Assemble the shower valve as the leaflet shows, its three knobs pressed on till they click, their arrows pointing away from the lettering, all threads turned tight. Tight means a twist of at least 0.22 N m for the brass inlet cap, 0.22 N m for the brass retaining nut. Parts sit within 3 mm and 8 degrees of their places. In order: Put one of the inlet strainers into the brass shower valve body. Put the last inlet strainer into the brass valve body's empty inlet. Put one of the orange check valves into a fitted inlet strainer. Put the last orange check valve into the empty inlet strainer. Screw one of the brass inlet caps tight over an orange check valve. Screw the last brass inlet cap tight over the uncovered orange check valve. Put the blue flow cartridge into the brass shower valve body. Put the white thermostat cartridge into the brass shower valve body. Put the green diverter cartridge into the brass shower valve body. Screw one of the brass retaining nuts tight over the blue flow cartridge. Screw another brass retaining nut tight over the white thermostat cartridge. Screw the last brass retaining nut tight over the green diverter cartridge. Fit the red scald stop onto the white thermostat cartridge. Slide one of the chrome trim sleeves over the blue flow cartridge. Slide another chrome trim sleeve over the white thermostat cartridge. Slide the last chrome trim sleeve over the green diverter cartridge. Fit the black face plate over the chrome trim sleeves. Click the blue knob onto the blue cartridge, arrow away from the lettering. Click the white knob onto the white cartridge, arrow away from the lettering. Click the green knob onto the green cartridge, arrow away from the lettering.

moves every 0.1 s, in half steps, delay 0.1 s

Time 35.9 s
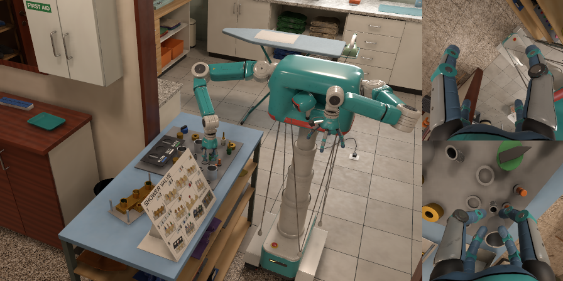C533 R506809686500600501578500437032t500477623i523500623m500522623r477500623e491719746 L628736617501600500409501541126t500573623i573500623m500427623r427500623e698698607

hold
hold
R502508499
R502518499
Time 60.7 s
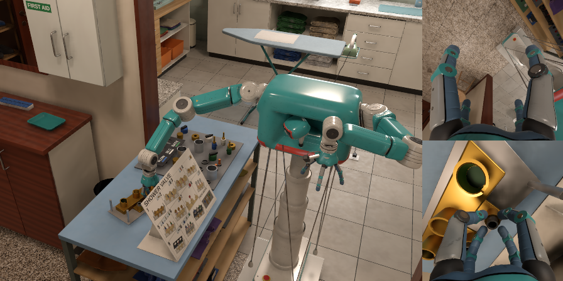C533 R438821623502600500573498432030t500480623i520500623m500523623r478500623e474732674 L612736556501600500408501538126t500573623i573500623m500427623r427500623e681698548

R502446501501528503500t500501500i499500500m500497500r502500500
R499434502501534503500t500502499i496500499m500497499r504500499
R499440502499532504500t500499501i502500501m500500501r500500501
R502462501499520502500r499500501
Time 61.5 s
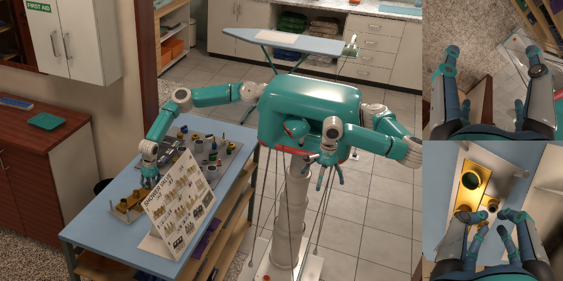C533 R438808623500600500553500415026t500480623i519500623m500520623r481500623e472723679 L612736556501600500408501538126t500573623i573500623m500427623r427500623e681698548

hold
B493500500
B481500500
B468500500
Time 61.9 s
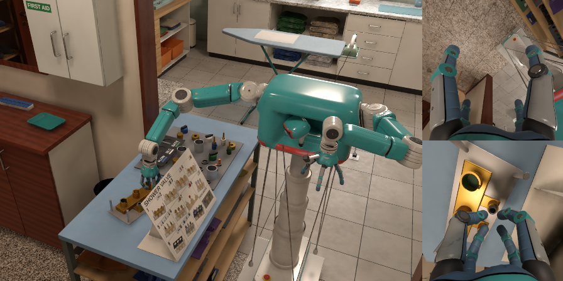C533 R439808624500600500553500415026t500480623i519500623m500520623r481500623e473723680 L612736557501600500408501538126t500573623i573500623m500427623r427500623e682697549

B457500500
B448500500
B442500501
B439500501
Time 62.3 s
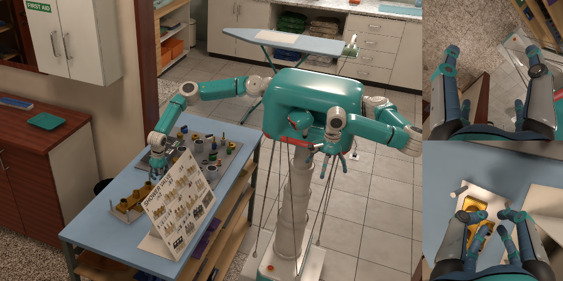C533 R448808646500600500553500415026t500480623i519500623m500520623r481500623e482723703 L622736579501600500408501538126t500573623i573500623m500427623r427500623e691697571

B439500501
B443500501
B450500501
B460500501
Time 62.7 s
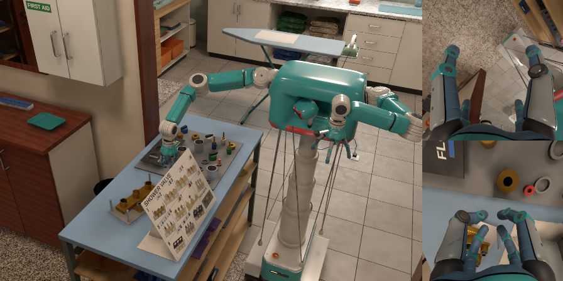C533 R458808669500600500553500416026t500480623i519500623m500520623r481500623e491723725 L631736602500600500408501538126t500573623i573500623m500427623r427500623e701697593

B473500501
B486500501
hold
hold
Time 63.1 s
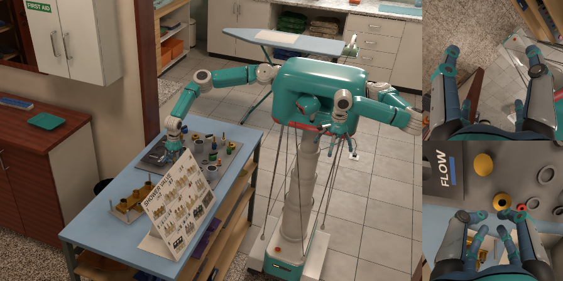C533 R461808675500600500554500416026t500480623i519500623m500519623r481500623e494723732 L634736609500600500408501538126t500573623i573500623m500427623r427500623e704697600

hold
hold
hold
hold
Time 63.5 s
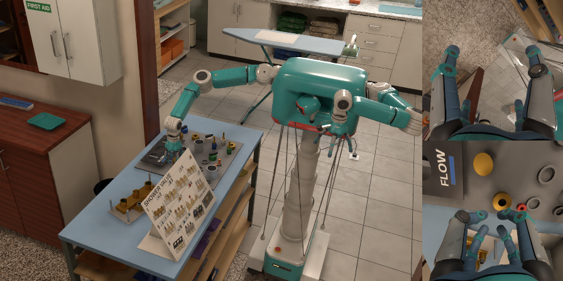C533 R461808675500600500554500416026t500480623i519500623m500519623r481500623e494723732 L634736609500600500408501538126t500573623i573500623m500427623r427500623e704697600

hold
hold
hold
R521498507
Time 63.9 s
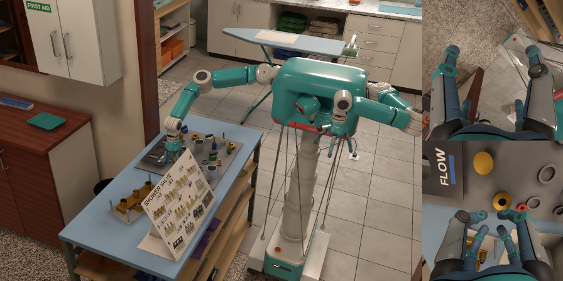C533 R460808675500600500554500416026t500480623i519500623m500519623r481500623e494723731 L634736609501600500408501538126t500573623i573500623m500427623r427500623e704698600

R545498510
R573498514
R595500519
R609500521
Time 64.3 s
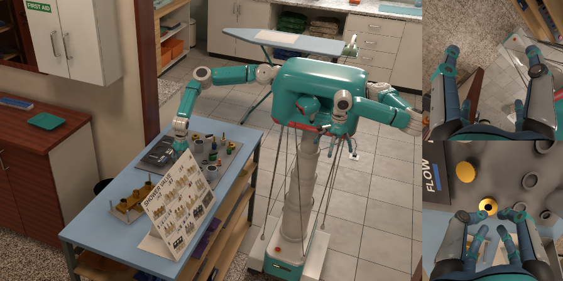C533 R475808678500600500554500416026t500480623i519500623m500519623r481500623e494719738 L634736609501600500408501538126t500573623i573500623m500427623r427500623e704698600

R616500524
R619500522
R616502524
R611506522
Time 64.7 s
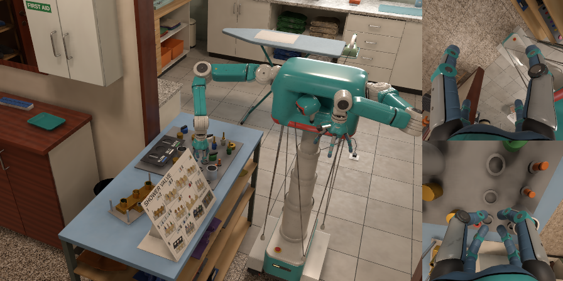C533 R497809682500600500554500416026t500480623i519500623m500519623r481500623e494716743 L634736609501600500408501538126t500573623i573500623m500427623r427500623e704698600

R598512520
R565522512
R530530505
R510520503
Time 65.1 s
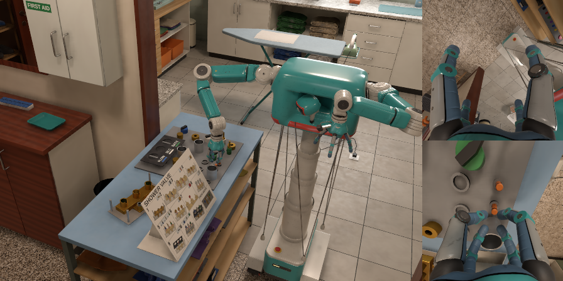C533 R515813685500600500554500416026t500480623i519500623m500519623r481500623e494721743 L634736609501600500408501538126t500573623i573500623m500427623r427500623e704698600

hold
R499498502
hold
hold
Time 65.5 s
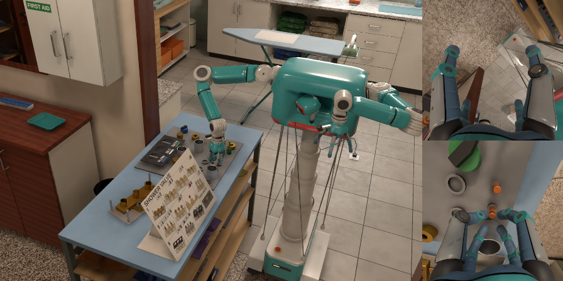C533 R515815686500600500554500416026t500480623i519500623m500519623r481500623e494722743 L634736609501600500408501538126t500573623i573500623m500427623r427500623e704698600

hold
R499510502499508502500
R499522502497516501500
R499528502498514499500
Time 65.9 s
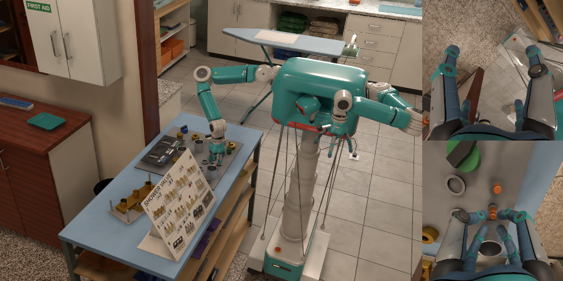C533 R515817686500600500548500413026t500480623i519500623m500519623r481500623e495723743 L634736609501600500408501538126t500573623i573500623m500427623r427500623e704698600

R500524500
R500514500
hold
hold
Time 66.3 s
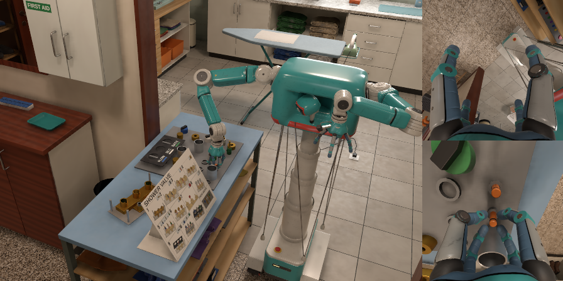C533 R515821685500600500546500411026t500480623i519500623m500519623r481500623e495726742 L634736609501600500408501538126t500573623i573500623m500427623r427500623e704698600

R501496503t500504500i496500500m500496500r505500500
Rt500505500m500495500
Rt500505500i495500500m500495500r506500500
Rt500505500i495500500m500495500r506500500
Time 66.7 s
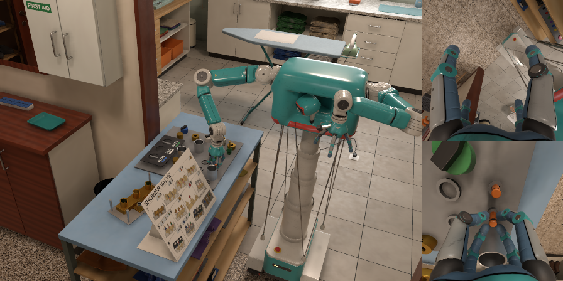C533 R515821686500600499546500411019t500484623i517500623m500516623r484500623e495726742 L634736609501600500408501538126t500573623i573500623m500427623r427500623e704697600

Rt500505500i495500500m500495500r506500500
Rt500505500i495500500m500495500r506500500
Rt500505500i495500500m500494500r506500500
Rt500503498i496500498m500495498r505500497
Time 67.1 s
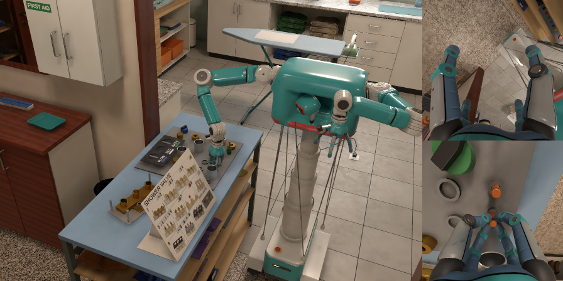C533 R515821686500600499546500411009t500489624i512500624m500512624r489500625e495726742 L634736609501600500408501538126t500573623i573500623m500427623r427500623e704697600

Rt500507496i490500494m500489494r511500493
Rt500511493i484500490m500484489r517500489
Rt500511493i483500490m500483489r517500489
Rm500484490
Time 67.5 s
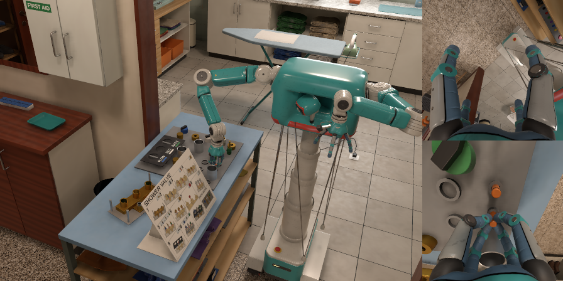C533 R515821686500600499546500411007t500490623i511500623m500511623r491500623e495726742 L634736609501600500408501538126t500573623i573500623m500427623r427500623e704698600

Rr516500490
hold
hold
R500476500e497480497
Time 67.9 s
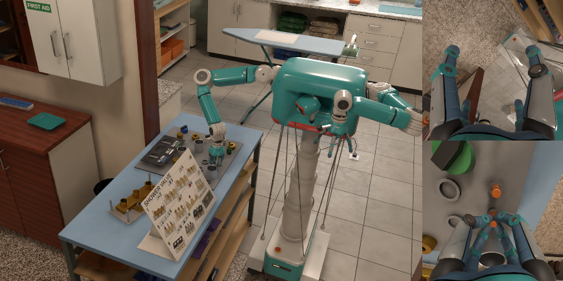C533 R515821686500600499546500411007t500490623i511500623m500511623r491500623e495726742 L634736609501600500408501538126t500573623i573500623m500427623r427500623e704698600

R500450500
R497424501
R487414500500498500500
R449432495500488500500
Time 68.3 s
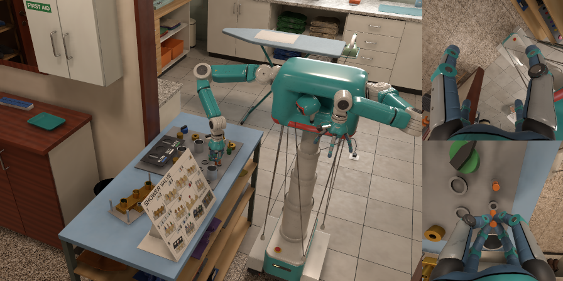C533 R514809686500600499546500411007t500490623i511500623m500511623r491500623e494719744 L634736609501600500408501538126t500573623i573500623m500427623r427500623e704697600

R410460493502480501500
R386480490502476501500
R376490489500474500500
R376494489500472500500
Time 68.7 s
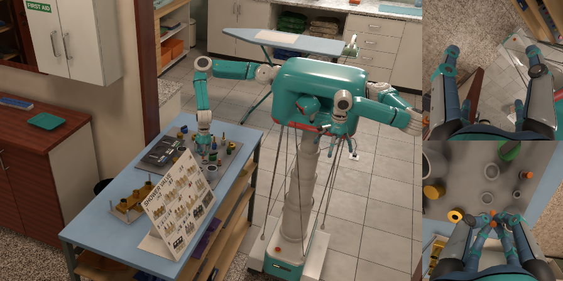C533 R491802683500600500561500421007t500490623i511500623m500511623r491500623e494711745 L634736609501600500408501538126t500573623i573500623m500427623r427500623e704697600

R378494489500472500500
R382494490500474500500
R388494490500474500500
R414496492499480502500
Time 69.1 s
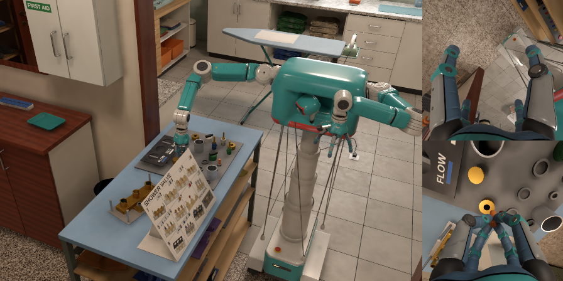C533 R468801681501600500574499432007t500490623i511500623m500511623r491500623e494714741 L634736609500600500408500538126t500573623i573500623m500427623r427500623e704697600

R442496497501486503500
R471496499
hold
hold
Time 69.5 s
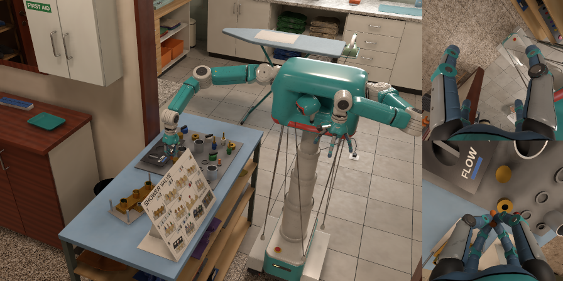C533 R457801679500600500579500439007t500490623i511500623m500511623r491500623e494719735 L634736609501600500408501538126t500573623i573500623m500427623r427500623e704697600

hold
hold
hold
B506500500
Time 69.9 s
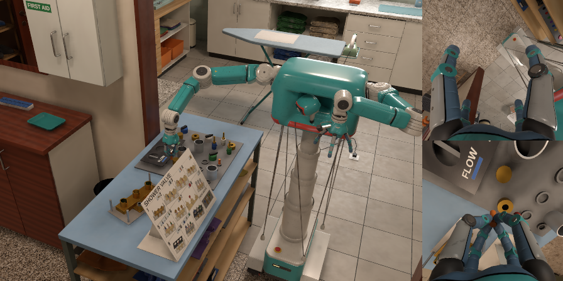C533 R457801679500600500579500439007t500490623i511500623m500511623r491500623e494719735 L634736609501600500408501538126t500573623i573500623m500427623r427500623e704697600

B516500500
R499500497 B527500500
B537500499
B546500499
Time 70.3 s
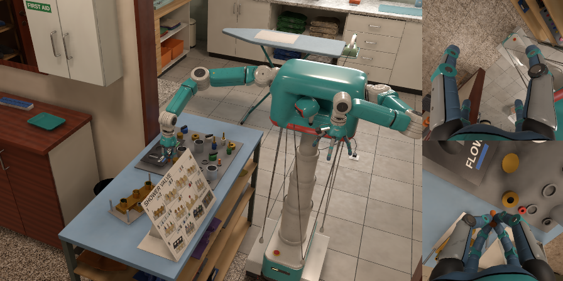C533 R453801669500600500579500439007t500490623i511500623m500511623r491500623e489719725 L630736599500600500408501538126t500573623i573500623m500427623r427500623e699697590

B554500499
B560500499
B565500499
B567500499
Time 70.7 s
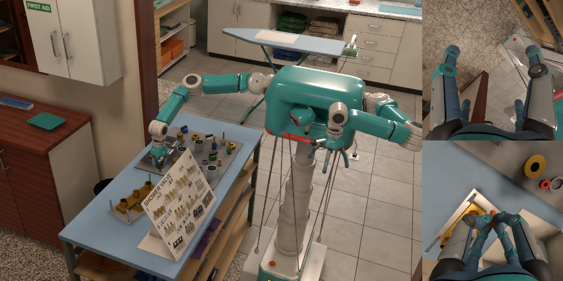C533 R443801646500600500579500439007t500490623i511500623m500511623r491500623e479719702 L620736575500600500408501538126t500573623i573500623m500427623r427500623e690697566

Rm501484490r515500491 B566500499
Rm501484490 B563500498
Ri483499489m501484490 B558500498
Rm501484490 B552499498
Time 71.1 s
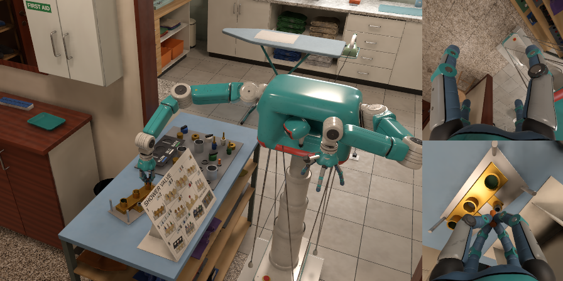C533 R432801620500600500579500439007t500490623i511500623m500510623r491500623e469719677 L609736549501600500408501538126t500573623i573500623m500427623r427500623e679697541

Rt500510495i483499490m501484491 B544499499
Rm501484490 B533499501
Rm501484490 B522499502
Rm501484490r515499491 B511499503
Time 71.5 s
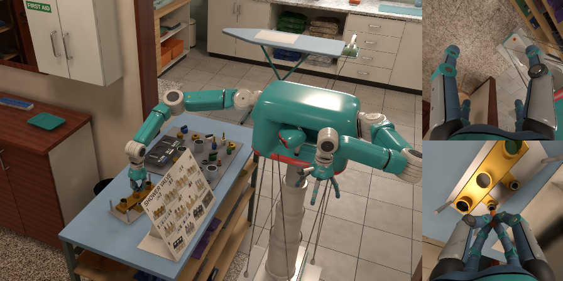C533 R426801608500600500579500438007t500490623i511500623m500510623r491500623e464719664 L603736536501600500408501539126t500573623i573500623m500427623r427500623e673697527

Ri484499490m501484491r515499491
Rt500510494i484499490m501484491r515499491
Ri484499490m501484491r515499491
Ri484499490m502484490r515499491
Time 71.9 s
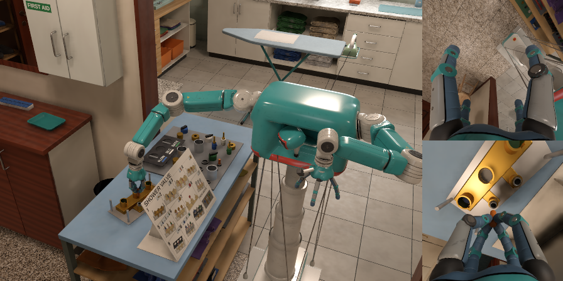C533 R426801607500600500579500439007t500490623i511500622m500511623r491500623e463719663 L603736535500600500408501539126t500573623i573500623m500427623r427500623e673697527

Ri484499490m502484490r515499491
Ri484499490m502484490r515499491
Ri484499491m502484491r515499491
Ri484499491m502484491r515499491
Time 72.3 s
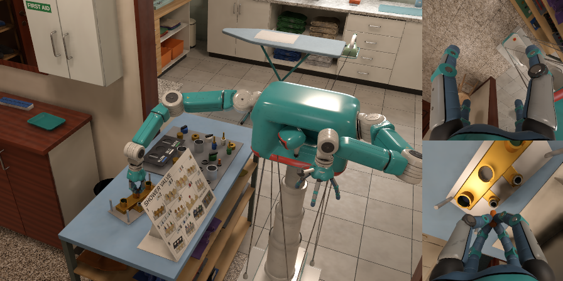C533 R426801607500600500579500439007t500490623i511500622m500510623r491500623e463719663 L603736536501600500408501538126t500573623i573500623m500427623r427500623e673697527

Ri484499491m502484491r515499491
Ri484499490m502484490r515499491
R502514501502500501500i484499490m502484490r515499491
R502534501504500501500i484499490m502484490r515499491
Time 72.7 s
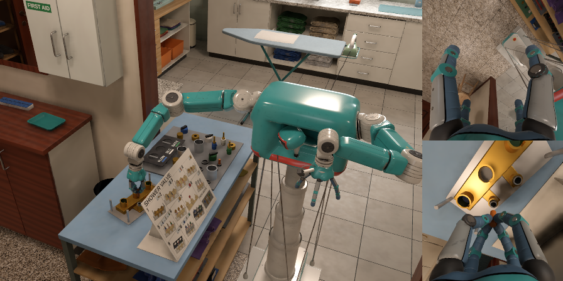C533 R426801607500600500579500439007t500490623i511500622m500510623r491500623e463719663 L603736535501600500408501538126t500573623i573500623m500427623r427500623e673697527

R502540501i484499491m502484491r515499491
R501532503i484499491m502484491r515499491
R501526503i484499491m502484491r515499491
R499522502i484499490m502484490r515499491
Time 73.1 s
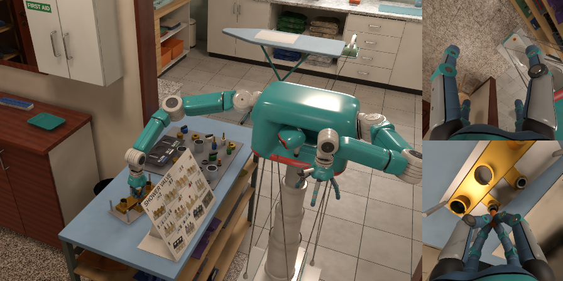C533 R427810607499600502579502439007t500490623i511500622m500511623r491500623e464725660 L603736535501600500408501538126t500573623i573500623m500427623r427500623e673697527

R500524500i484499490m502484490r515499491
R502526501i484499491m502484491r515499491
R503534503i485499492m502484491r516499491
R502542507i486499493m502484491r516499491
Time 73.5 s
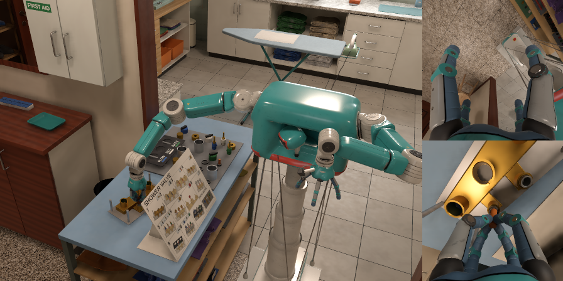C533 R426813606499600501579502439007t500490622i510500621m500511623r490500623e464727658 L604736535500600500408500538126t500573623i573500623m500427623r427500623e673697527

R501538511r517500490
R501508504t500511494i484500491
Ri485500492
hold
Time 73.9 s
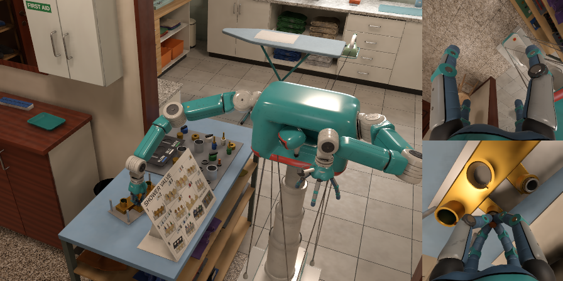C533 R427818606499600502579502439007t500490623i511500622m500511623r490500623e465730657 L603736535500600500408500538126t500573623i573500623m500427623r427500623e673698527

R501498503
R501484503
R501464503
R499450502
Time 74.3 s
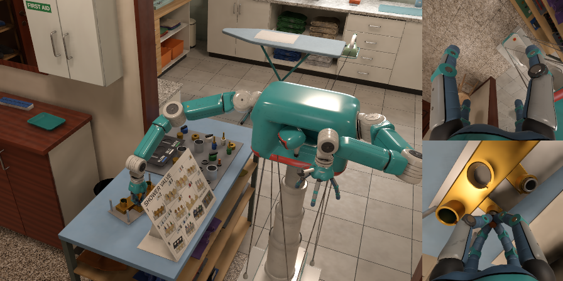C533 R427815607499600502579502439007t500490623i511500622m500511623r490500623e464728658 L603736535501600500408501538126t500573623i573500623m500427623r427500623e673698527

R501450503
R501466503
R500484500
hold
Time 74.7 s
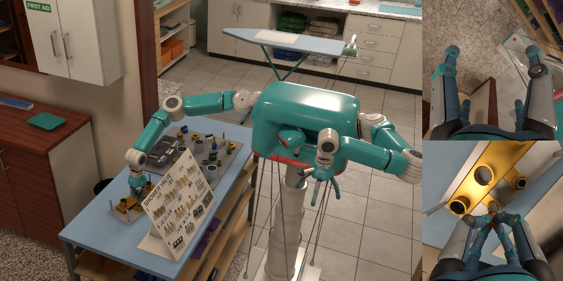C533 R427809607499600502579502439007t500490623i511500622m500511623r490500623e464724660 L603736536501600500408501538126t500573623i573500623m500427623r427500623e673697527

hold
hold
R503506503
R503514505501500498500
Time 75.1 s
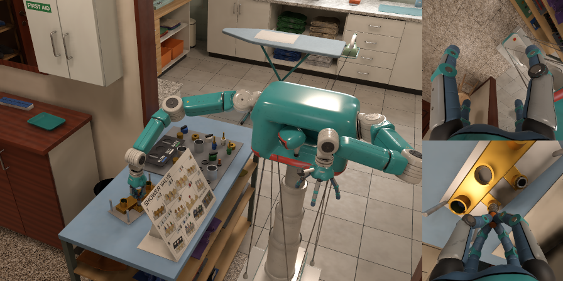C533 R427809607499600502579502439007t500490623i511500622m500511623r490500623e464724660 L603736535501600500408501538126t500573623i573500623m500427623r427500623e673697527

R501518504
R501518503
R501522503
R501526503
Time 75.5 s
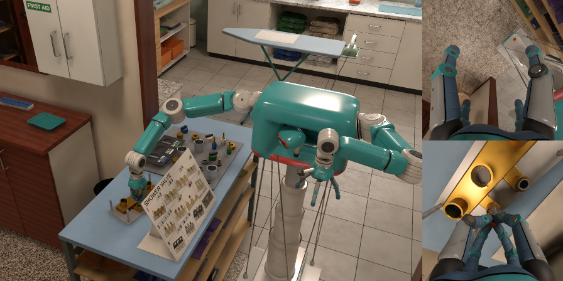C533 R427812607500600502579501439007t500490623i510500622m500511623r490500623e464727659 L603736535501600500408501538126t500573623i573500623m500427623r427500623e673697527

R503534505
R503542505
R504544508
hold
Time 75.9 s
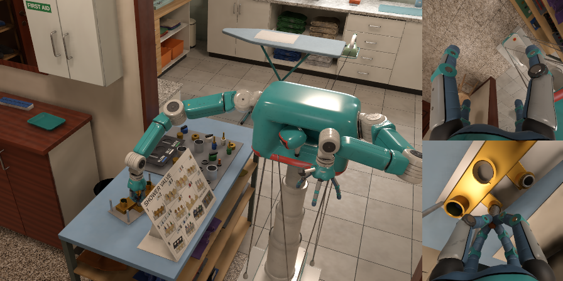C533 R427817607500600502579502439007t500490623i511500622m500511623r490500623e465730657 L604736535500600500408500538126t500573623i573500623m500427623r427500623e673698527

R501510504i484500491
hold
hold
Rt500508495i488500493m500488493r513500493
